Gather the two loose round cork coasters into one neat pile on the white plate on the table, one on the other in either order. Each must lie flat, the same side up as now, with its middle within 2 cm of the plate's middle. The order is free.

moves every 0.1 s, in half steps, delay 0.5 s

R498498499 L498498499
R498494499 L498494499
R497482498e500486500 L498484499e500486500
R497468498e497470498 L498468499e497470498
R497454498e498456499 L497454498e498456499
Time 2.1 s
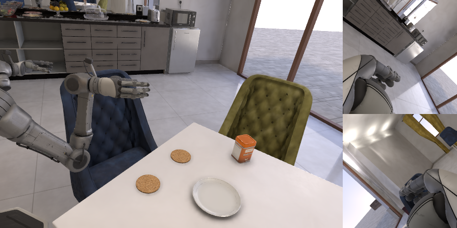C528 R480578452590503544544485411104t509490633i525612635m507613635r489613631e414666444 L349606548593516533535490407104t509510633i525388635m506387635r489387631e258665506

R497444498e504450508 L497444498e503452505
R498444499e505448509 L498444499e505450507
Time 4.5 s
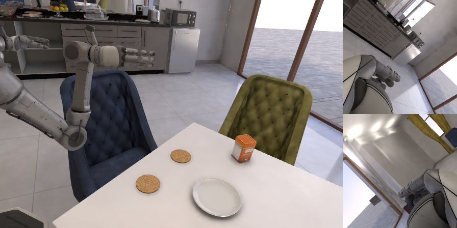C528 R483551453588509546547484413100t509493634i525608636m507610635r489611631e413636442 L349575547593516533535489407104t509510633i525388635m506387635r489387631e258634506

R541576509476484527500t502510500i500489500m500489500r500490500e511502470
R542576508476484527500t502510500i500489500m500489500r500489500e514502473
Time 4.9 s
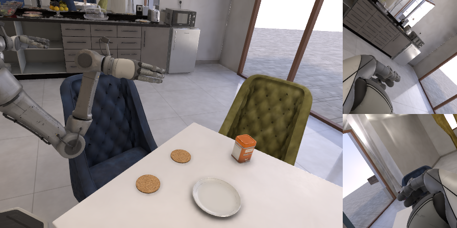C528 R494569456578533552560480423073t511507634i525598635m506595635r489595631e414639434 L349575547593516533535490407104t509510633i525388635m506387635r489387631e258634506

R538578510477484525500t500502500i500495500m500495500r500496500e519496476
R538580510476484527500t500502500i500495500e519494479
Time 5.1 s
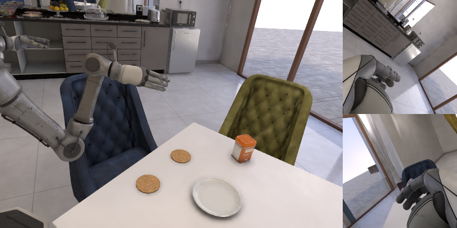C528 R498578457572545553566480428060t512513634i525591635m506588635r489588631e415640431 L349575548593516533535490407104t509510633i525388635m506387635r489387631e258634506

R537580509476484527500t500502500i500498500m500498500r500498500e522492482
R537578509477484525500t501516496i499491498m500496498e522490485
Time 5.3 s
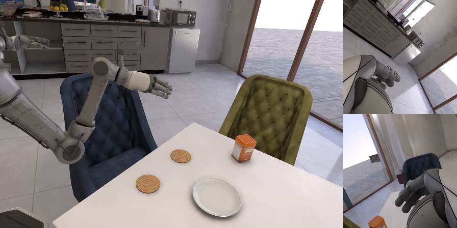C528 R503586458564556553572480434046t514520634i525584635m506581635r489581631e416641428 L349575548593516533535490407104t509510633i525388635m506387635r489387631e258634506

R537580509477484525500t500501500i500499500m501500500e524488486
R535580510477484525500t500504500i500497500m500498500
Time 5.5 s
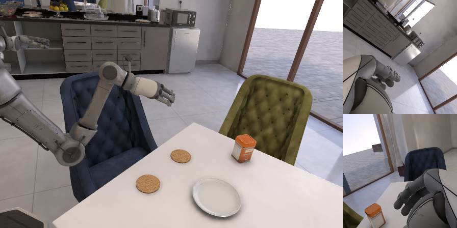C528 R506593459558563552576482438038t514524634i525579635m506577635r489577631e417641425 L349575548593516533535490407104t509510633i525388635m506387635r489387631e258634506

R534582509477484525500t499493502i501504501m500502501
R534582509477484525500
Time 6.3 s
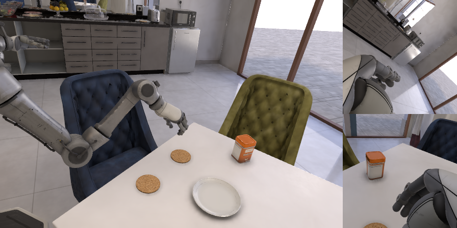C528 R521631463515593533593499463030t515528634i525574635m507574635r489575631e427636419 L349575548593516533535490407104t509510633i525388635m506387635r489387631e258634506

R523568510482488519500
R516550505487490513500
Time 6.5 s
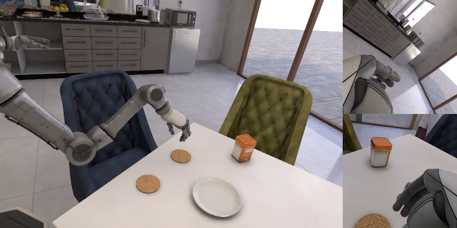C528 R523638464507596528594503467031t515527634i525574635m507574635r489575631e430634420 L349575548593516533535490407104t509510633i525388635m506387635r489387631e258634506

R507526501492494507500
hold
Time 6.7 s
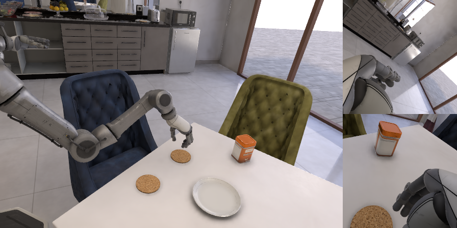C528 R527649465494598518596511473031t515527634i525575635m507574635r489575631e433631421 L349575548593516533535490407104t509510633i525388635m506387635r489387631e258634506

hold
hold
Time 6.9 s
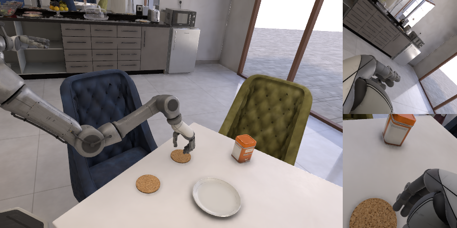C528 R529658465484598510596518477031t515527634i525575635m507574635r489575631e437627423 L349575548593516533535490407104t509510633i525388635m506387635r489387631e258634506

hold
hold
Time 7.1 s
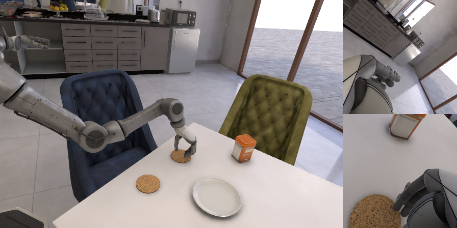C528 R531662466480598506596521479031t515527634i525575635m507574635r489575631e440623425 L349575548593516533535490407104t509510633i525388635m506387635r489387631e258634506

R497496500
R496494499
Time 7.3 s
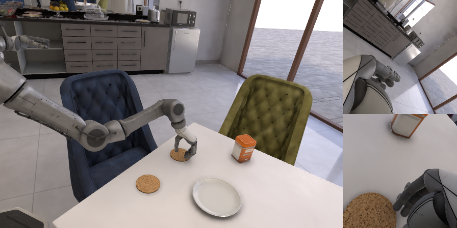C528 R531663466479598505595521480031t515527634i525575635m507574635r489575631e441622426 L349575548593516533535490407104t509510633i525388635m506387635r489387631e258634506

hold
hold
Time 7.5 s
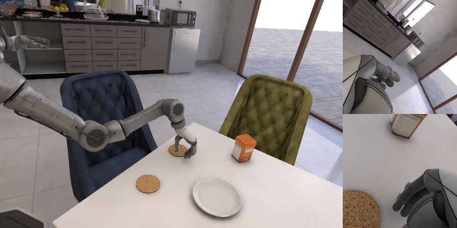C528 R531663466479598505596521480031t515527634i525575635m507574635r489575631e440623426 L349575547593516533535490407104t509510633i525388635m506387635r489387631e258634506

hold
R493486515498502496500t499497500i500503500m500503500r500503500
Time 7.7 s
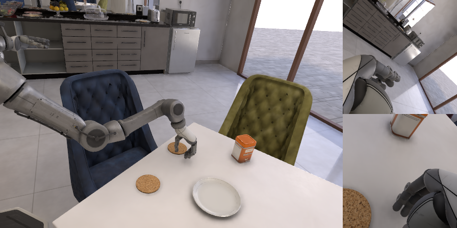C528 R531663466479598505596521480031t515527634i525575635m507574635r489575631e440623426 L349575548593516533535490407104t509510633i525388635m506387635r489387631e258634506

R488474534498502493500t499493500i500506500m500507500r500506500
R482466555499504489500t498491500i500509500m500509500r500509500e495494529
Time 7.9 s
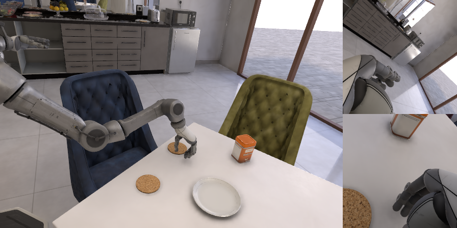C528 R531663466479598505596521480031t515527634i525575635m507574635r489575631e440623426 L349575548593516533535490407104t509510633i525388635m506387635r489387631e258634506

R477468568497506488500t498490500i500510500m500510500r500510500e493494538
R476484573497506488500t498489500i500511500m500510500r500511500
R478502569496504489500t498489500i500511500m500511500r500511500
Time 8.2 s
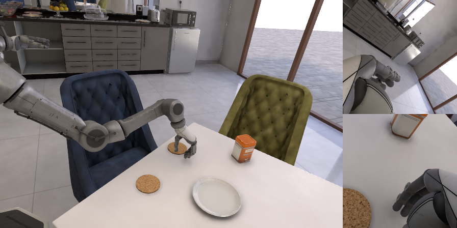C528 R531663466479598505596521480031t515527634i525575635m507574635r489575631e440623426 L349575548593516533535490407104t509510633i525388635m506387635r489387631e258634506

R483512553497504490500t498489500i500511500m500511500r500511500
R487518536498502493500t498490499i500510500m500511500r500510500
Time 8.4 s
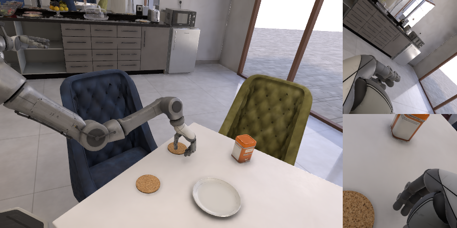C528 R530661469482598504596519478037t514524634i525578635m507578635r489578631e440623428 L349575547593516533535490407104t509510633i525388635m506387635r489387631e258634506

R492512517t498490499i500510500m500510500r500510500
R496502505501500498500t498489500i500510500m500510500r500510500
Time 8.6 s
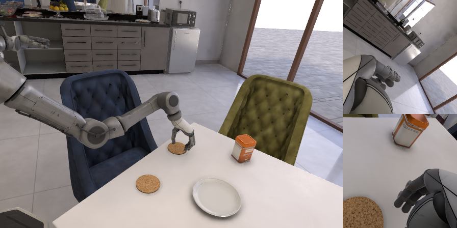C528 R528658476486599504596514476050t513518634i525584635m507584635r489585631e439622431 L349575548593516533535490407104t509510633i525388635m506387635r489387631e258634506

Rt498489500i500509500m500511500r500510500
Ri500506499r500507500
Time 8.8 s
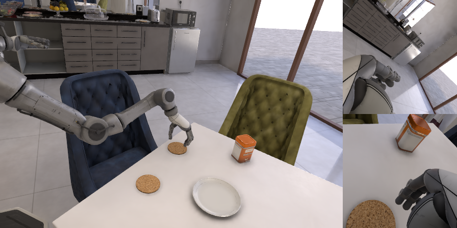C528 R527657481489599503596511475061t512512634i525590635m507589635r489590631e437622436 L349575548593516533535489407104t509510633i525388635m506387635r489387631e258634506

hold
R504504498
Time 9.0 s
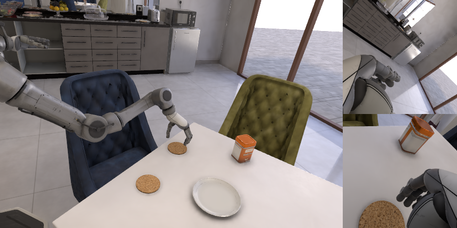C528 R525659487492600502596508473075t511505634i525597636m507597635r489598632e436622438 L349575548593516533535489407104t509510633i525388635m506387635r489387631e258634506

R512512494
R517524495
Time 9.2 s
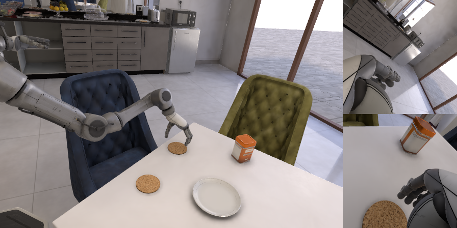C528 R525661488493600501596507473093t510496634i525606636m507605636r489606632e436622439 L349575548593516533535490407104t509510633i525388635m506387635r489387631e258634506

R515536494
R508540496
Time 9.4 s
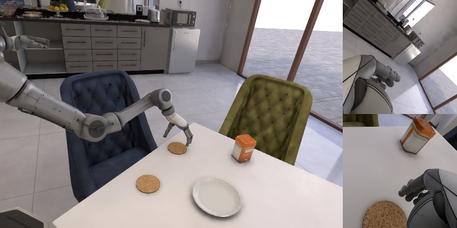C528 R525661488494600502596507473103t509492633i525611635m507611636r489611632e436622439 L349575547593516533535490407104t509510633i525388635m506387635r489387631e258634506

R502534497
R490522500
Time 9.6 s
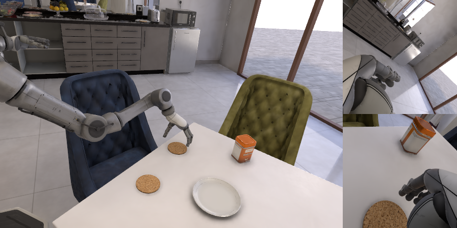C528 R526661488493600502596507473104t509490633i525612635m507613636r489613632e436622439 L349575548593516533535490407104t509510633i525388635m506387635r489387631e258634506

R478508503
R457502507
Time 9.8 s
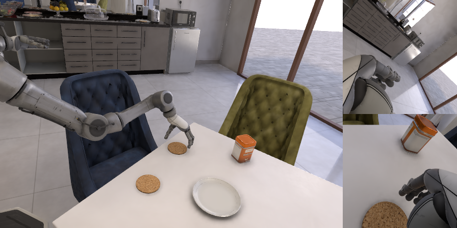C528 R527664488493600502596507473104t509490633i525612635m507613636r489613632e437621439 L349575548593516533535490407104t509510633i525388635m506387635r489387631e258634506

R443500511m499496500
R432500512
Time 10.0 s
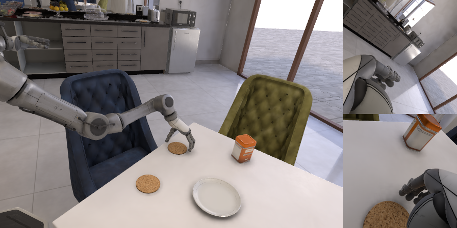C528 R529668487493600502596507473104t509490633i525612635m507613636r489613632e437621439 L349575548593516533535490407104t509510633i525388635m506387635r489387631e258634506

R430500514
R439500510m500497501
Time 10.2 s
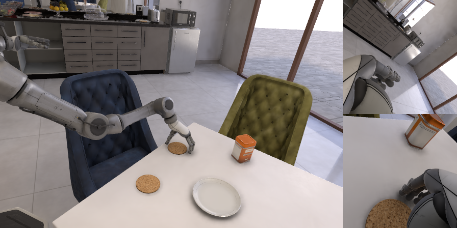C528 R529671487494600502596507473104t509490633i525612635m507614635r489613632e436621439 L349575548593516533535490407104t509510633i525388635m506387635r489387631e258634506

R451500507
R466494504498500493500
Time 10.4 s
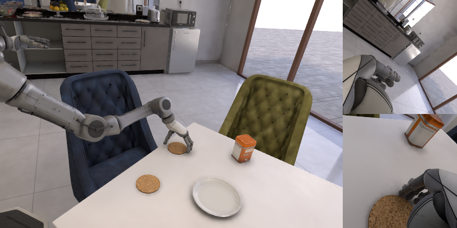C528 R525671488494600502596506473104t509490633i525612635m507615635r489613632e434624438 L349575547593516533535490407104t509510633i525388635m506387635r489387631e258634506

R480484502495500481500
R490482503498500480500m501500500
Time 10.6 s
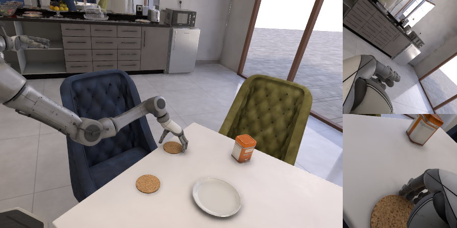C528 R521671489495600502596506473104t509490633i525612635m506614635r489613632e430628437 L349575548593516533535490407104t509510633i525388635m506387635r489387631e258634506

R494488501m500502500
R498494499500500497500
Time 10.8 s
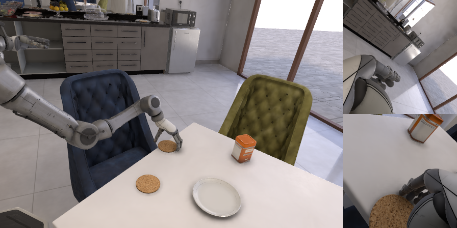C528 R513671491495600502596506473104t509490633i525612635m506613635r489613632e426631437 L349575548593516533535490407104t509510633i525388635m506387635r489387631e258634506

hold
Rt500503501i500498501m500499500
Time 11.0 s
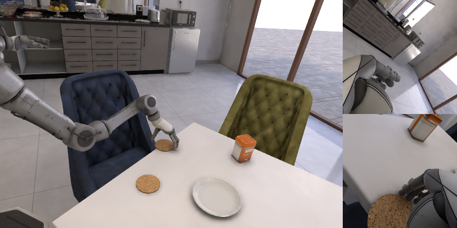C528 R509671491497600501596504473104t509490633i525612635m506612635r489613632e424633436 L349575548593516533535490407104t509510633i525388635m506387635r489387631e258634506

R484500500499500494500t501507501i500493501m500496500r500496500
R469504504497500485500t502510501i500490501m500493500r500493500
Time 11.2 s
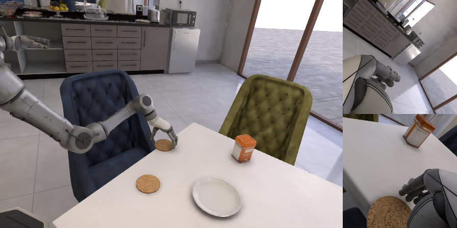C528 R509669492504600500596496473104t509490633i525612635m506611636r489613632e422635434 L349575548593516533535490407104t509510633i525388635m506387635r489387631e258634506

R462508506493498477500t502511500i500489500m500491500r500490500
R468510505491498473500t502510500i500490500m500490500r500490500
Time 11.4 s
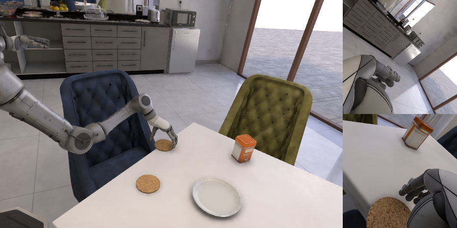C528 R509669492506600500596495473104t509490633i525612635m506612636r489613632e422635434 L349575547593516533535490407104t509510633i525388635m506387635r489387631e258634506

R475512503492498471500t502510500i500490500m500489500r500490500
R478512503492498471500t502510500i500490500m500489500r500490500e485514480
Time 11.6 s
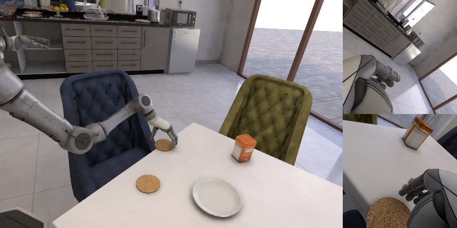C528 R509669492506600500596494473104t509491633i525612635m506612636r489613632e422635434 L349575548593516533535490407104t509510633i525388635m506387635r489387631e258634506

R480512502494498472500t502510500i500490500m500489500r500490500e489510481
R483510502494498472500t502510500i500490500m500490500r500489500
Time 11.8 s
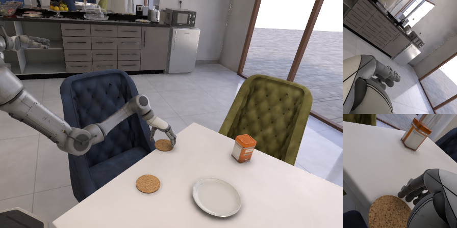C528 R506670492510599499596490474093t510497634i525604636m506608636r489609632e420637433 L349575548593516533535490407104t509510633i525388635m506387635r489387631e258634506

R484510500494498469500t502509500i500489500m500490500r500489500
R487510500492498471500t501509500i500494500m500489500r500489500
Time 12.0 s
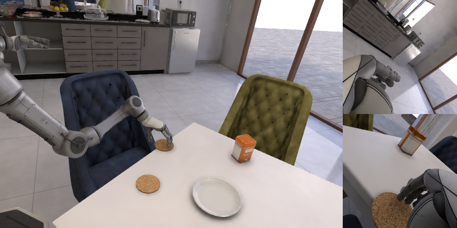C528 R504670492520598496595480475079t511504634i525598636m506602636r489602632e417639431 L349575548593516533535490407104t509510633i525388635m506387635r489387631e258634506

R493510499492498471500t501507500i500494499m500494499r500494500
R500508497492498471500t500502500m500495500r500495500
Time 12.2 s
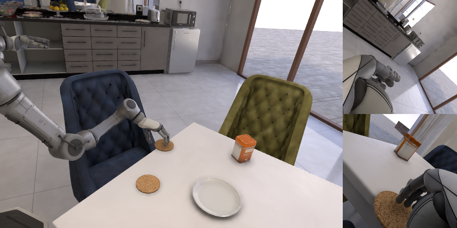C528 R502672493530595493592469476066t512511634i525591636m506594636r489595632e415641429 L349575548593516533535490407104t509510633i525388635m506387635r489387631e258634506

R507506495494498472500t500502500i500497500m500496500r500496500
R512502494494498472500t500505499i499496500m500498500r500494500
